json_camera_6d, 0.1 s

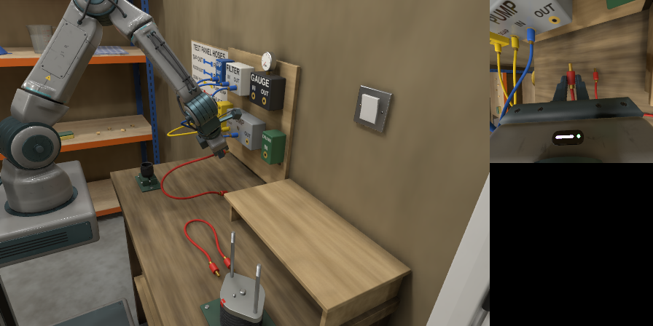R -81 -36 1044, 14 47 87, 47 74 -48, 15. Camera 582, 5 -90 -43
{"arm": {"position": [-0.081, -0.036, 1.044], "rotation": [0.868, -0.482, 0.117, 0.475, 0.740, -0.476], "gripper": 0.015}}

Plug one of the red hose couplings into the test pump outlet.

{"arm": {"position": [-0.071, -0.059, 1.071], "rotation": [0.902, -0.427, 0.059, 0.404, 0.789, -0.463], "gripper": 0.000}}
